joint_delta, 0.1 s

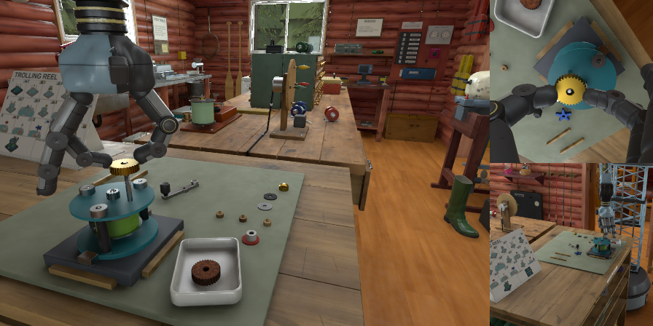R joints 10 71 18 79 -31 35 -17, 821 20 1066, 0 0 -100, 76 65 0, 29, tips 0 -28 159, 30 95 176, 0 24 160, -30 95 176. Torso joints 936. Camera 551 377 1223, 21 -91 -35, -97 -23 1

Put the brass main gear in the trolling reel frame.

R497512496492499494500485t500519489i500500500m500472483r500500500
